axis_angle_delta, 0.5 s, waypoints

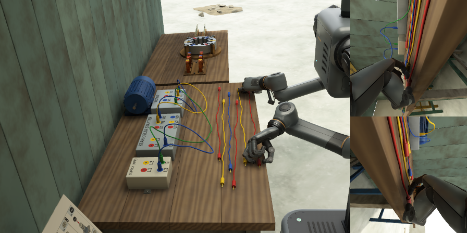R 366 -389 6, 5 -77 -64, 97 -12 22, 10, tips 16 28 107, 26 65 108, 6 44 75, -13 41 67. L 361 218 6, 2 77 -64, -97 -14 -21, 9, tips 17 -28 107, 26 -65 109, 6 -44 75, -13 -40 67. Base. Camera 444 1353 814, 15 -87 -47, -99 -12 -10

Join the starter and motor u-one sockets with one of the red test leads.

right position: 0.0 -0.1 -0.4; rotation: 0.18 0.98 -0.06 0.4; gripper: 0.0; thumb: 0.2 0.9 -0.3; index: -0.1 -1.0 -0.4; middle: 0.0 0.0 -0.3; ring: 0.0 0.0 -0.3
left position: 0.0 0.0 -0.2; rotation: -0.33 0.94 -0.05 0.3; gripper: 1.0; thumb: 0.1 0.1 0.1; index: 0.0 0.0 0.0; middle: 0.0 0.0 0.0; ring: 0.0 0.0 0.0
base: 0.0 0.0 0.0
